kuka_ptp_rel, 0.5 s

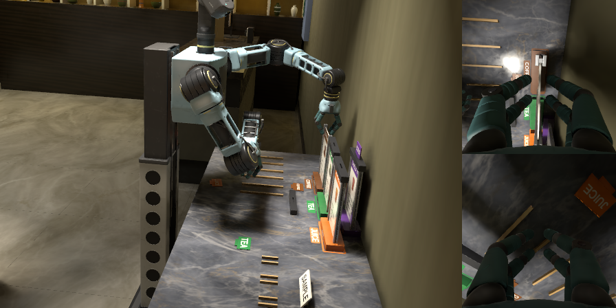R joints 31 3 -83 106 32 -104 -47, 230 80 66, 0 0 -100, -74 68 0, 14, tips 18 -15 131, 19 15 131, -19 15 131, -19 -15 132. L joints 103 38 -111 87 -83 83 50, 529 214 232, 0 11 -99, 100 5 1, 22, tips 19 19 131, 19 -19 131, -19 -19 131, -19 19 131. Torso joints 729. Base. Camera 326 -1701 782, -9 94 -34, 99 11 5

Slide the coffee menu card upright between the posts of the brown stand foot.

R: GRIP(13.9)
L: PTP_REL {A1 1.19, A2 -0.11, A3 0.95, A4 -0.13, A5 0.84, A6 1.76, A7 -0.12}
L: GRIP(22.2)
